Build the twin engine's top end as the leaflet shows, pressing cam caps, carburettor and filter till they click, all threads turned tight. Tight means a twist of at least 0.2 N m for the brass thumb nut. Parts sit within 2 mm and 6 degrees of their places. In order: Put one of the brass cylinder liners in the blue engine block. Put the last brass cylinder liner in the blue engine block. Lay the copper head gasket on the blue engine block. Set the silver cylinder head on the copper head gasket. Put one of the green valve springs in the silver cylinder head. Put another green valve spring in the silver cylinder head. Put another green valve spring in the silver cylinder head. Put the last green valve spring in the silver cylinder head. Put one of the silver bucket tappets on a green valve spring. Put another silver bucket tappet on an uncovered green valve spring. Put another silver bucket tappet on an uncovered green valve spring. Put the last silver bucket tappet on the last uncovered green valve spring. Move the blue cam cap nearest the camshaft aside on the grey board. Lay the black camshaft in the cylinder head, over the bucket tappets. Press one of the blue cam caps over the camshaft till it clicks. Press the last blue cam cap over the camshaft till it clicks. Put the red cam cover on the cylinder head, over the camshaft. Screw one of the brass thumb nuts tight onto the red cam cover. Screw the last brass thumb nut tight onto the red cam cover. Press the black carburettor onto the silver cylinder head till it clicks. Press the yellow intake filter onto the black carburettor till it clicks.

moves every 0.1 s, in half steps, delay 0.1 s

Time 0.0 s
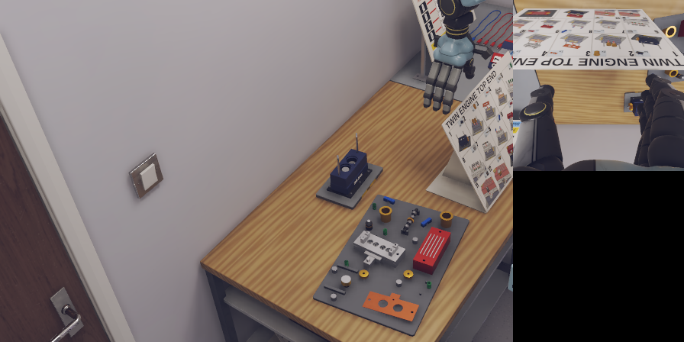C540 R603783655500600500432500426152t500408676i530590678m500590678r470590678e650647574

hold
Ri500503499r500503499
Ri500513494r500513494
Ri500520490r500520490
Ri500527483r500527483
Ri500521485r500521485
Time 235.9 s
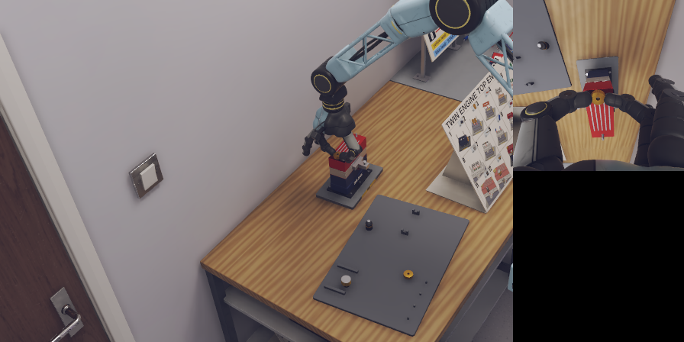C540 R515813629500600500433500574018t500478657i530594676m500519660r470598675e584671572

R503500501500590500500e479500475
R503498501500558500500
hold
R503500501
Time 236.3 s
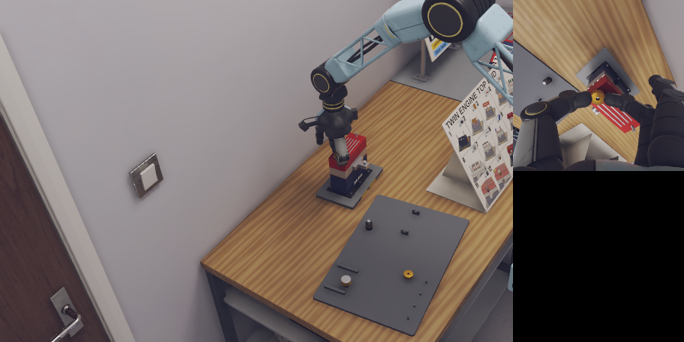C540 R515813629500600499485500599018t500477658i530594676m500519660r470598676e580671567

R503500501500500500500
hold
hold
R502498499t500503498m500494497
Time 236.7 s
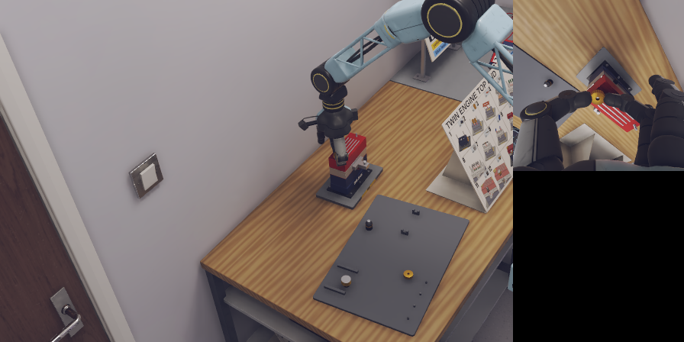C540 R515813629500600499488501599018t500477658i530594676m500519660r470598675e580672566

Rt500501500m500499500
R503496498t500499500m500501500
R502496499500492500500
R502496499500462500500t500499500m500500499
R499500498500428500500t500498500m500501499
R500500500500408500500t500495500i500502499m500505500r500502499
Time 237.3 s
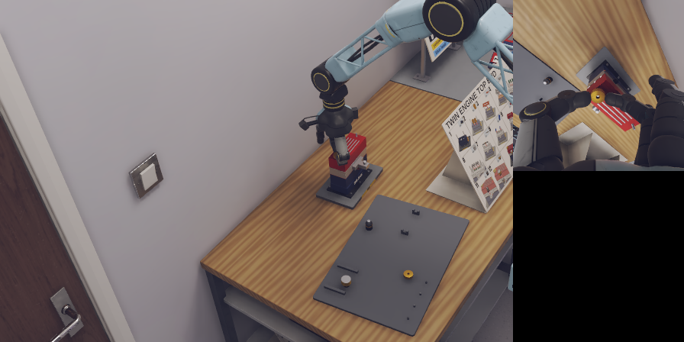C540 R516812629500600500478500598021t500476658i530595676m500520661r470598676e581671567

R500500500500404500500i500515492m500507500r500514492
R500500500500404500500t500497500i500517491r500516490
R500500500500404500500i500516490m500502499r500515490
R500500500500404500500i500515489r500513490
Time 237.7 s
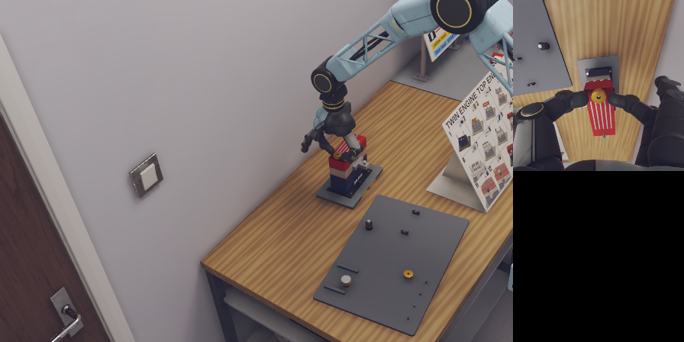C540 R515813629500600500423500564031t500472658i530606670m500527660r470609669e586671573

R500500500498406501500i500513490m500499500r500511491
R500500500498406501500
R500500500500406500500i500505496r500504496
R500500500500404500500r500502498
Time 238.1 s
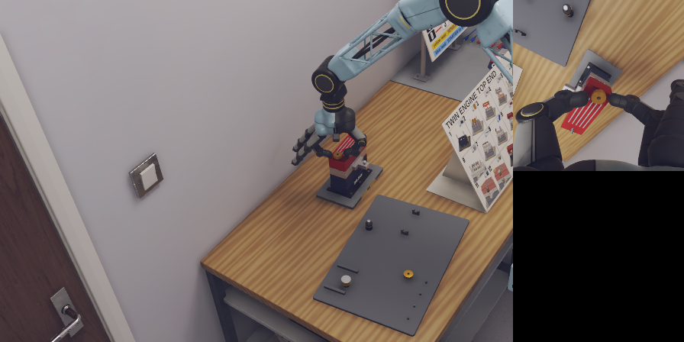C540 R515813629500600500400500502032t500471658i530622659m500526660r470622659e592672580

R499500498500404500500
R501498502500406500500
R500500500500406500500
R500500500500406500500
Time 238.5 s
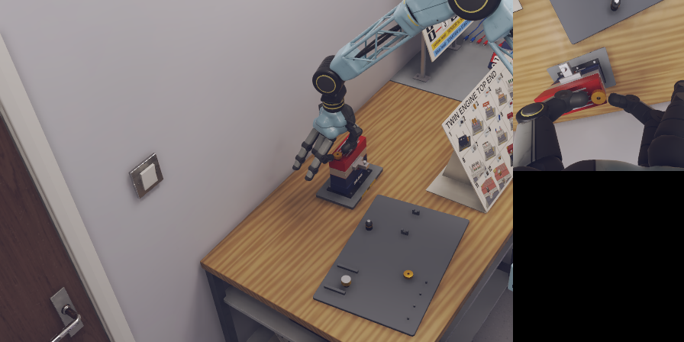C540 R515812629500600500421500439031t500471658i530625657m500526660r470624657e597674586

R500500500499406498500
R500498500500406500500
R499500498500406500500
R502502499500406500500
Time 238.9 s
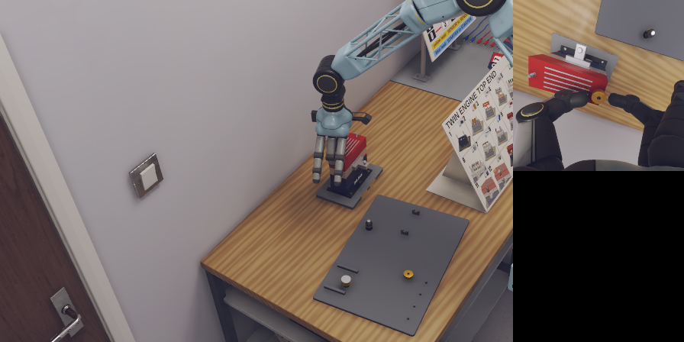C540 R515812629500600500475501403031t500471658i530625657m500526660r470624657e603677593

R500500500500406500500
R500500500498404501500
R500500500499404498500e529530539
R498500501500406500500
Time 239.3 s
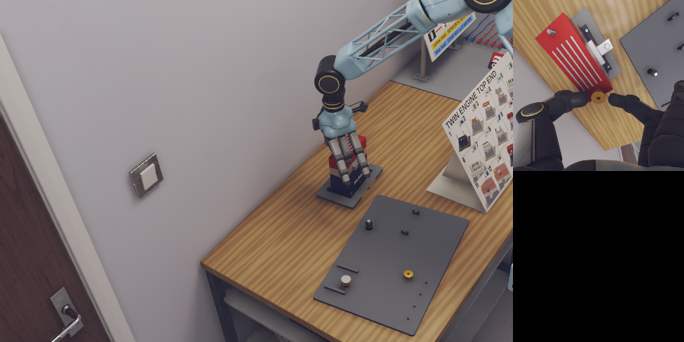C540 R516812629500600500541500409031t500471658i530625657m500526660r470624657e608681599

R500500500500412500500
R500500500500442500500
hold
hold
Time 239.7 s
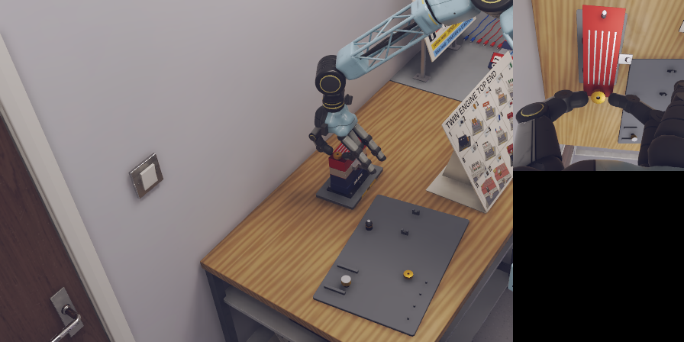C540 R516812629500600500584500446031t500471658i530625657m500526660r470624657e613686605

hold
hold
R500502500t500503500m500496500
Rt500505500m500495500
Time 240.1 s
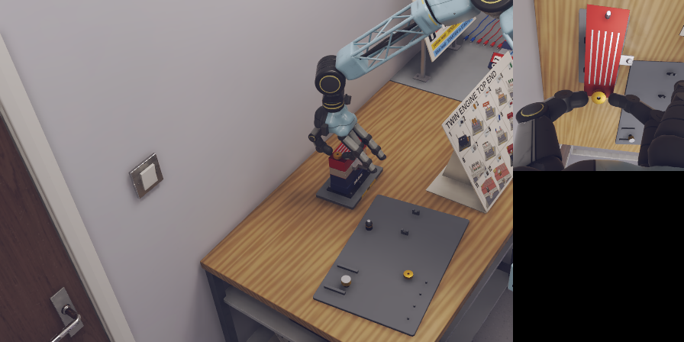C540 R515813629500600500585500447031t500471658i530625657m500526660r470624657e613686605

R499504498m500495500
Rt500504500m500495500
Rm500499500
R500500500500506500500t500503500
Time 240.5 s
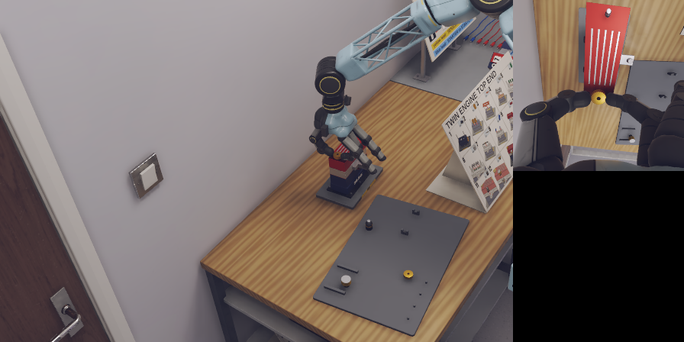C540 R515813629500600500585500447021t500476658i530625657m500521660r470624657e612686605

R501500502500536500500t500503500m500501500
R500500500500572500500t500501499i500499501m500495498r500499501
R502500499500592500500t500503498i500493506m500490496r500496504
R502500499500596500500t500505497m500486494r500493506
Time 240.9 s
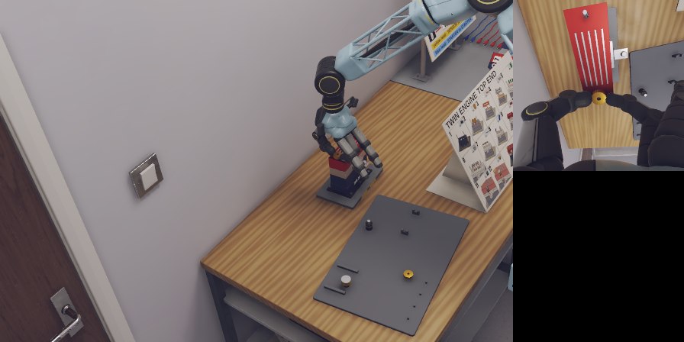C540 R515813629500600500563500422020t500477658i530624657m500521660r470624657e611684603

R501500502500596500500t500505497i500492506m500489495r500492506
R501500502500596500500t500507497i500492506m500489495r500492506
R501500502500594500500i500492506r500492506
R503500501500594500500i500492505r500492505
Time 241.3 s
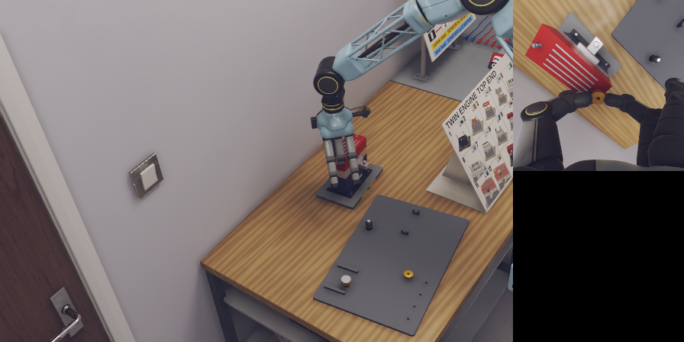C540 R515813629500600500501500400018t500478658i530614666m500519660r470615665e605679597

R503500501500594500500i500492505r500492505
R503500501500596500500i500492505r500492505
R503500501500596500500i500492505r500492505
R502500499500596500500i500492504r500492504
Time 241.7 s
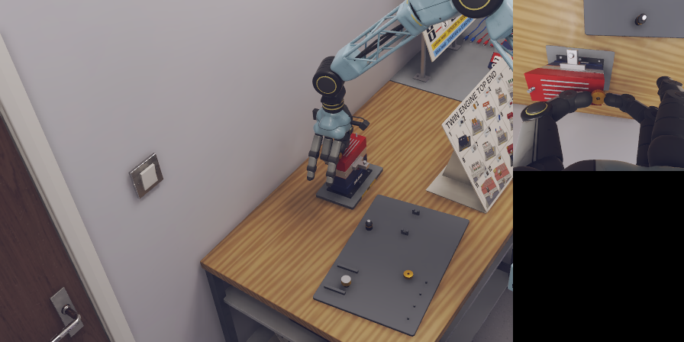C540 R515813629500600500439500421018t500478658i530604672m500519660r470605671e600676590

R502500499500594500500m500488495r500492504
R502500499500594500500
R502500499500594500500i500497501r500496502e477492472
R502500499500596500500
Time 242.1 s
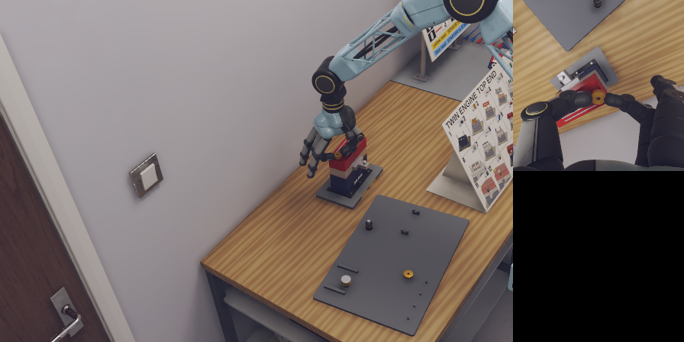C540 R515813629500600500403500476018t500478658i530597675m500519660r470596676e594673583

R503500498500596500500
R502500499500594500500
R502500499500594500500
R502500499500594500500
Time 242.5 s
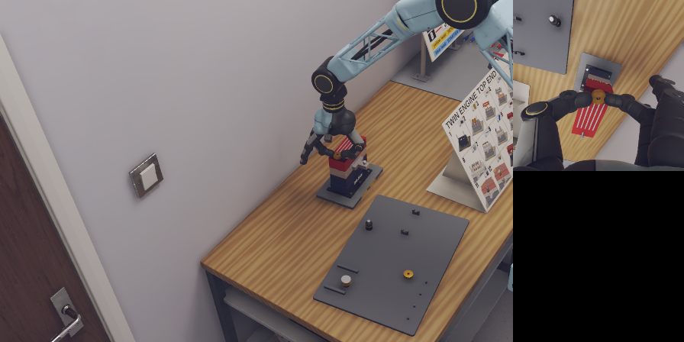C540 R515813629500600500409500541018t500478658i530595676m500519660r470595676e589672577

R501500497502596499500
R501500497502596499500
R502500499500594500500
R500500500500588500500
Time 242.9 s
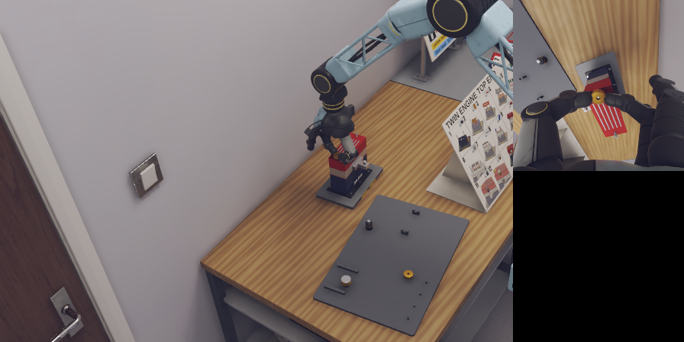C540 R515813629500600500454500589018t500478658i530595676m500519660r470595676e583671570

R500500500500558500500
hold
hold
hold
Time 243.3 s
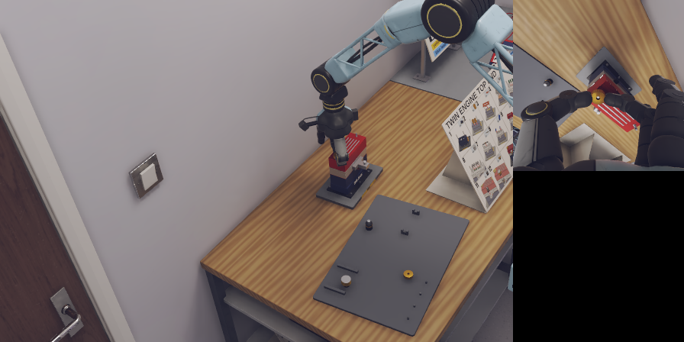C540 R515813629500600500487500599017t500478658i530595676m500519660r470595676e579671566

R500498500500500500500t500503498m500494497
Rt500499500m500499500
R500496500m500501500
R499496498500494500500
R499498498500462500500t500499500m500501500
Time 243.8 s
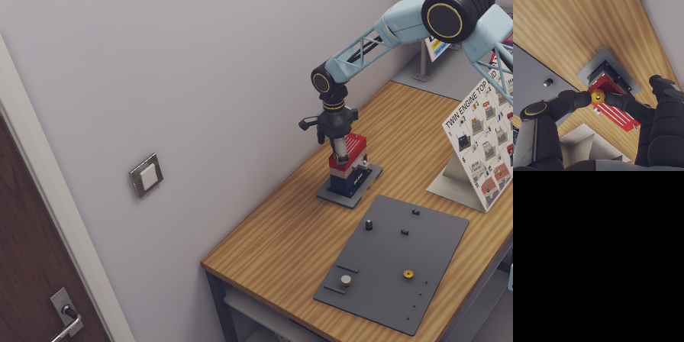C540 R515813629500600500487500599020t500477658i530595676m500520661r470595676e579671566

R500500500500428500500
R500500500500408500500t500495500i500502499m500505499r500502499
R500498500500404500500t500495500i500515492m500506499r500515492
R500498500500404500500i500517491m500505499r500520489
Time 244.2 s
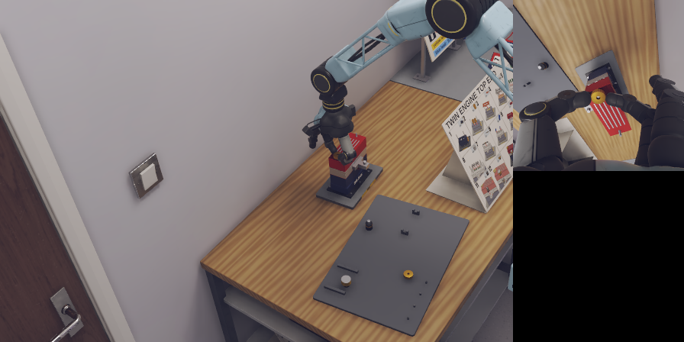C540 R515813629500600500448500586024t500475658i530595676m500522661r470595676e583671570

R501500502500406500500i500516490m500502500r500519488
R503500501500406500500i500515489r500515489
R502500499498406501500i500512491r500510492
R499500498497404499500i500509493m500499500r500507494
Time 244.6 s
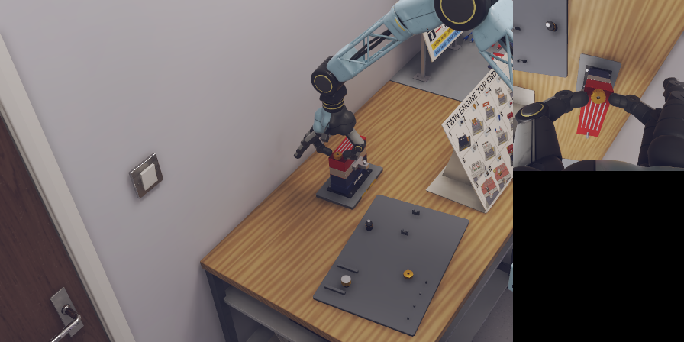C540 R515813629500600500406500535032t500472658i530615664m500527660r470617663e589671576

R500500500499404498500
R500500500500406500500
R500500500500406500500
R501500502500406500500
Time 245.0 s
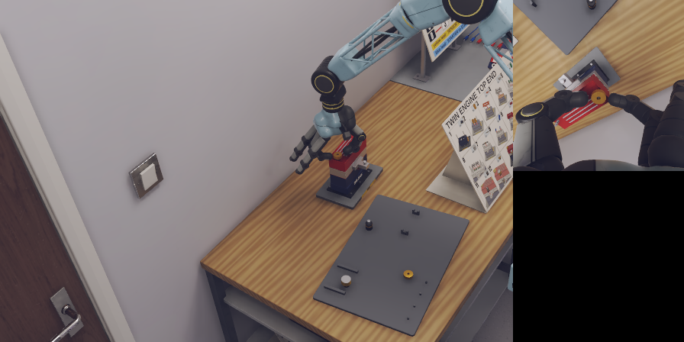C540 R515813629500600500405500469032t500471658i530624658m500526660r470624657e594673583

R498500501500406500500
R499500498498406501500
R502500499498406501500e534518540
R501500502500406500500
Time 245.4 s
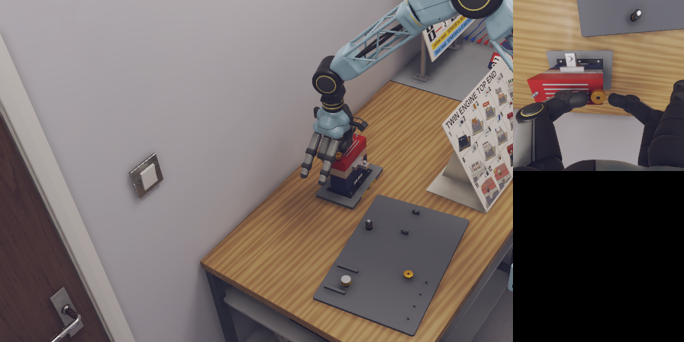C540 R515813629500600500445500417032t500471658i530624657m500526660r470624657e600675589

R500500500500404500500
R499500498500404500500
R500500500500406500500
R500500500500406500500
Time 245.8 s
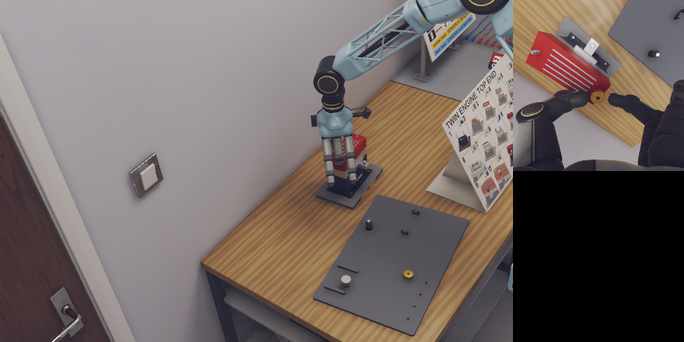C540 R515813629500600500509500400031t500471658i530624657m500526660r470624657e606679597

R500500500500406500500
R498500501500406500500
R500500500498412501500
R500500500498442501500
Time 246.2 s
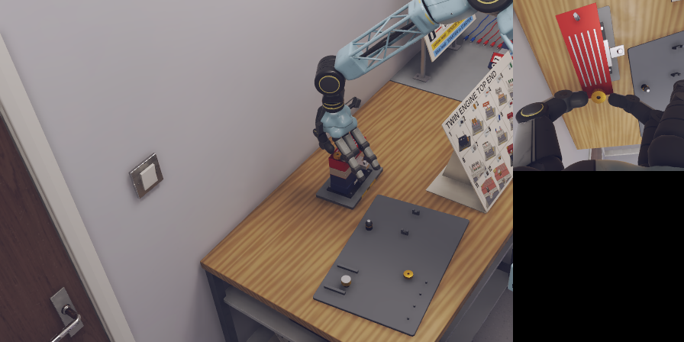C540 R515813629500600501568500427031t500471658i530624657m500526660r470624657e610684603

R500500500500476500500
hold
R499500498
hold
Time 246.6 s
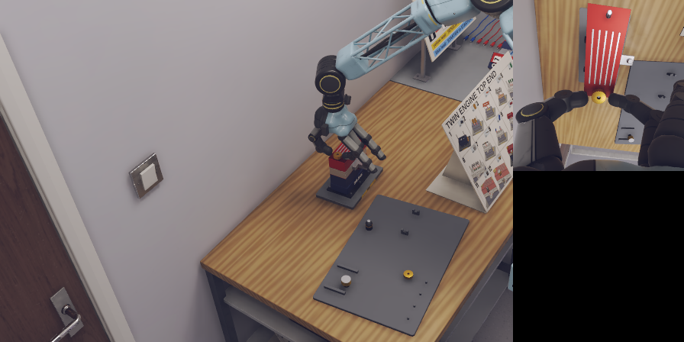C540 R515813629500600500585500447031t500471658i530624657m500526660r470624657e612686605

Rt500504500m500497500
R500502500t500505500m500495500
R500504500
R500504500t500504500m500495500
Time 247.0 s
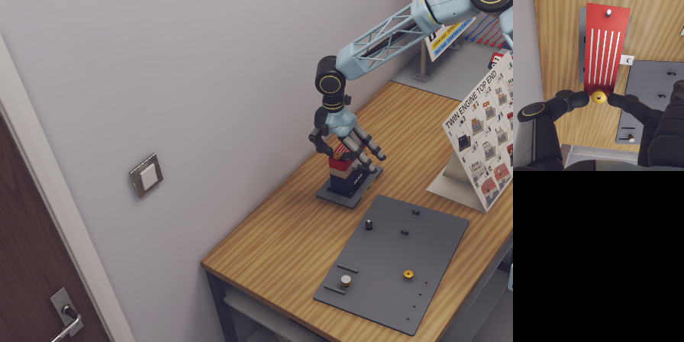C540 R515813629500600500585500447026t500474658i530624657m500524660r470624657e612686605

R500502500m500495500
Rt500503500m500501500
R500502500500520500500t500499499m500498499
R500502500500556500500t500502498i500496503m500494497r500496503e489490488
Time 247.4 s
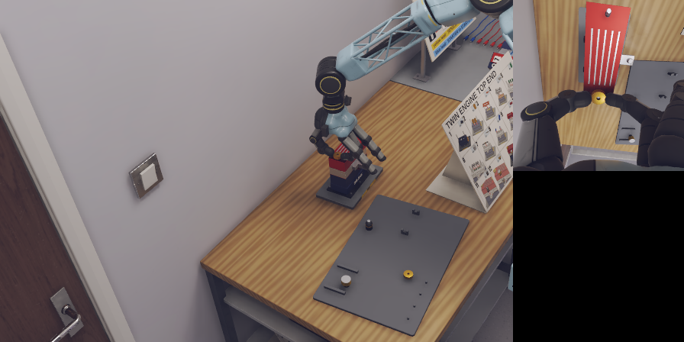C540 R515813629500600500585500447021t500477658i530624657m500521660r470624657e612686605

R502500499500584500500t500504497i500493506m500489495r500493506
R500498500500594500500t500505497i500492506m500488495r500492506
R500498500500596500500t500506497i500492506r500492506
R500498500500596500500i500492506r500492506
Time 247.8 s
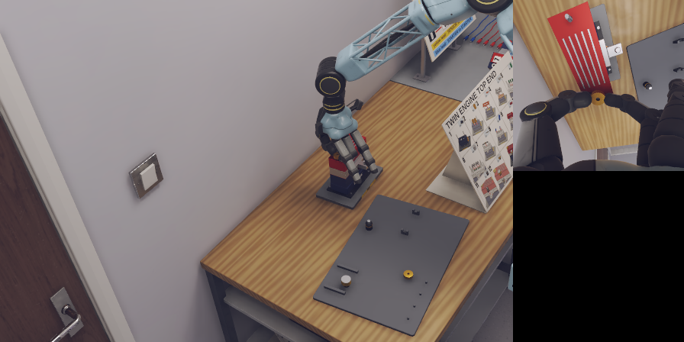C540 R516814629500600500549500413018t500477657i530618662m500519659r470618662e609683601

R500498500500596500500t500506498i500492505r500492505
R500498500500594500500i500492505r500492505
R500500500500594500500i500492505m500489495r500492505
R501498502500594500500i500492505r500492505
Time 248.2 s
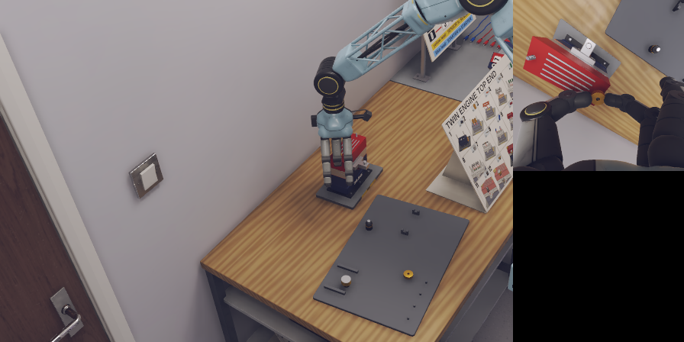C540 R515814629500600500484500401018t500477657i530608669m500519659r470608669e603678594

R501500502500596500500i500492505r500492504
R502500499500596500500i500493503r500492504
R502498499500596500500
R503498501500594500500
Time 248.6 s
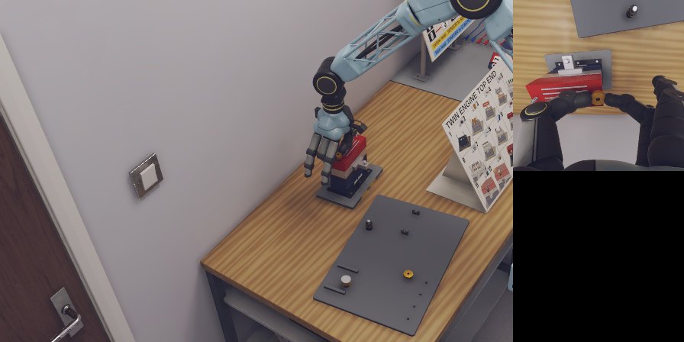C540 R515814629500600500426500432018t500477657i530598675m500519660r470599674e598675588

R502500499500594500500i500498501r500498501
R502500499500594500500
R502500499500596500500
R502500499500596500500
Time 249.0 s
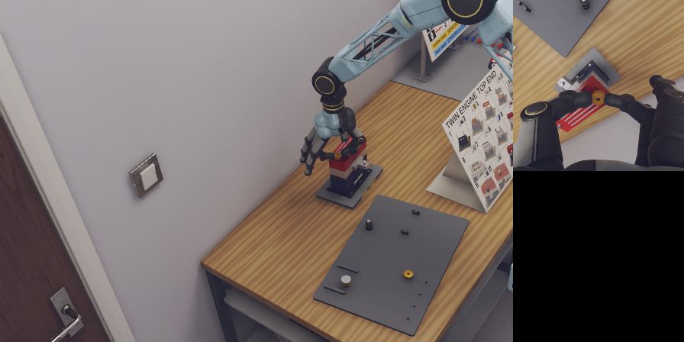C540 R515814629500600500400500492018t500478657i530595676m500519660r470595676e592672581

R502500499500594500500
R502500499500594500500
R502500499500594500500
R502500499500596500500e477498472
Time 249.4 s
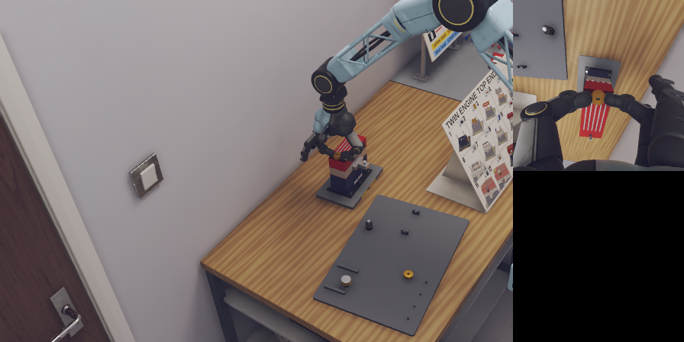C540 R515814629500600500417500556018t500478657i530595676m500519660r470595676e586671574

R502498499500596500500
R502498499500596500500
R502498499500574500500
R502500499502538499500
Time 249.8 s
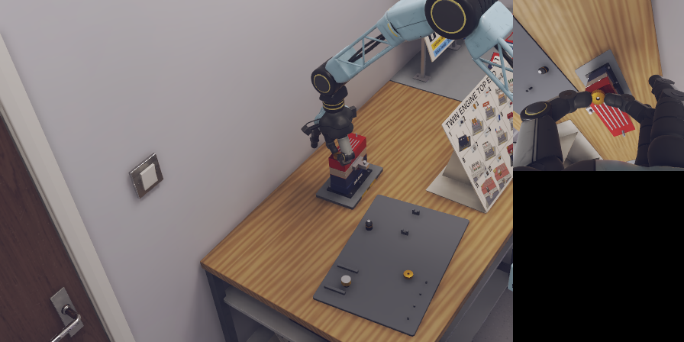C540 R515813629500600500470500595018t500478657i530595676m500519660r470595676e581671568

hold
R502500499500500500500
hold
hold
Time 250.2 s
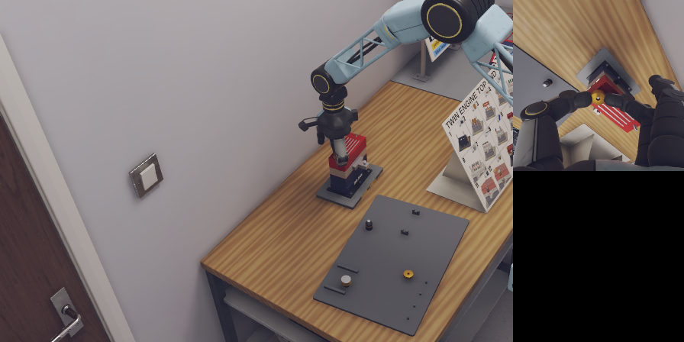C540 R515814629500600500487500599018t500478657i530595676m500519660r470595676e579671566

R501498497t500504498m500491496
R502496499t500501500m500497499
Rt500499500m500499500
R500496500500494500500m500500499
R500496500500462500500t500499499m500500499
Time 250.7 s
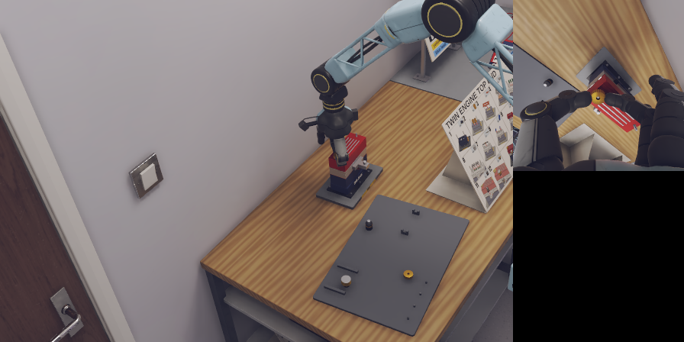C540 R515813629500600500487500599020t500477658i530595676m500520661r470595676e580671566

R500498500500428500500m500501499
R502500499500408500500t500497500m500503500
R499500498500404500500t500495501i500510495m500506500r500510495
R499500498500404500500i500519490m500506500r500517491
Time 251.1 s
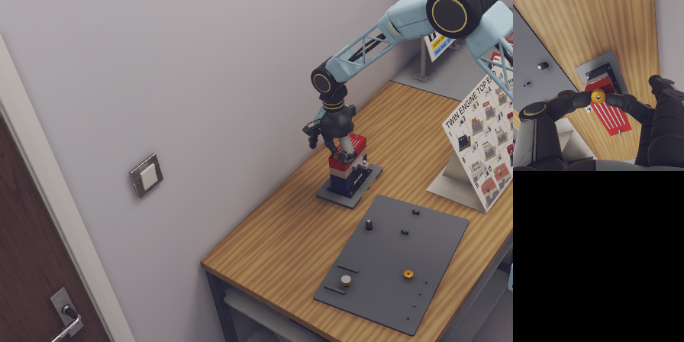C540 R516813629500600500448500586023t500476657i530595676m500522660r470595676e583671570

R500500500500406500500i500522486m500503500r500517490
R501500502498406501500i500515490r500516489
R501500502498406501500i500511491r500513490
R501500502500404500500i500507494r500510492
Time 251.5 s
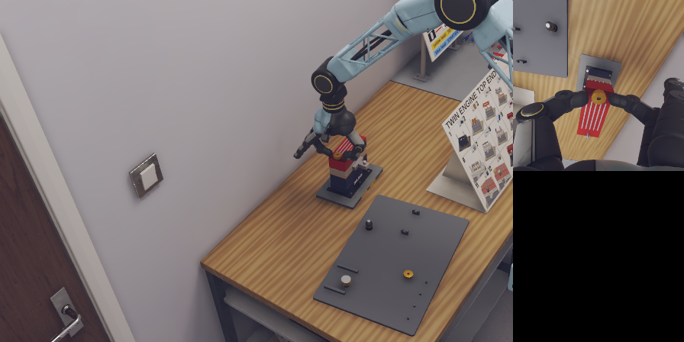C540 R515813629500600500406500535032t500472658i530617664m500527660r470614665e589671577

R499500498500404500500i500504496
R499500498500406500500
R500500500500406500500
R501500502500406500500r500501499
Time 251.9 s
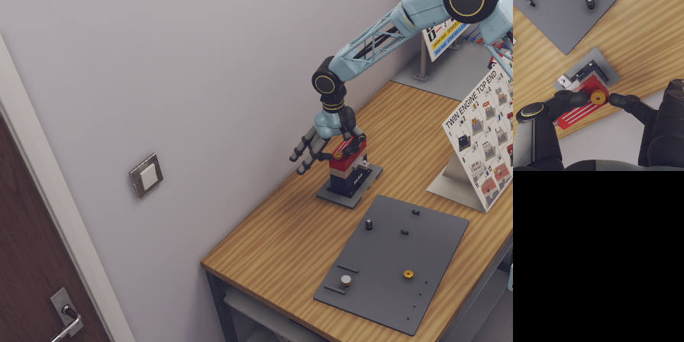C540 R515813629500600500405500469032t500471658i530620661m500527660r470624658e594673583

R500498500500406500500
R500500500500406500500
R500500500499404498500
R500500500499404498500
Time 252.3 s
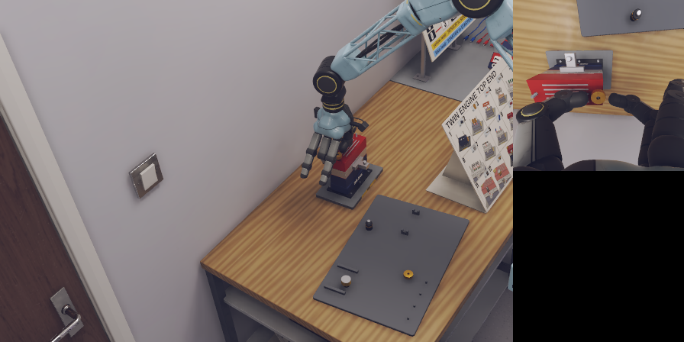C540 R515813629500600500444500417032t500471658i530620661m500527660r470624657e600675590

R500500500500406500500
R502500499498406501500
R499500498498406501500
R498500501500406500500
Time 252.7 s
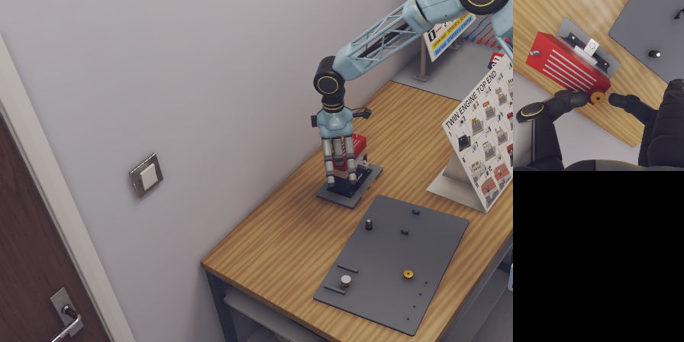C540 R516813629500600500508500400032t500471658i530620661m500527660r470625657e605679596

R500502500500406500500e529528536
R500498500500406500500
R500500500500412500500
R498500501500442500500
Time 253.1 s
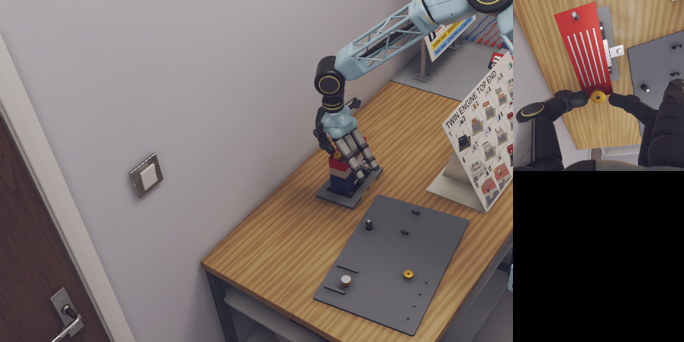C540 R516813629500600500568500427032t500471658i530620661m500527660r470625657e611684603

R499502498500476500500
R500500500
hold
hold
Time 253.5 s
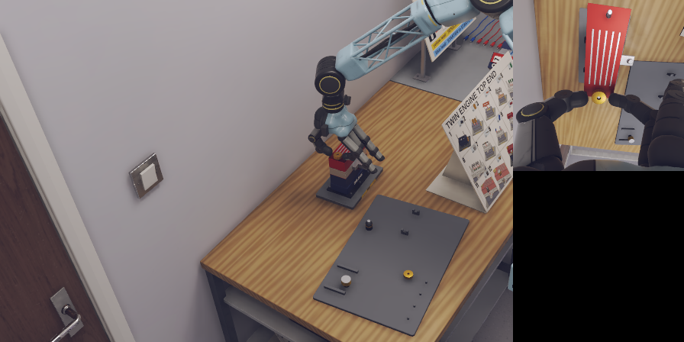C540 R515813629500600500585500447032t500471658i530620661m500527660r470625657e612686605

R500500500t500504500m500496500
R500502500t500505500m500495500
R500504500m500495500
Rt500503500m500495500
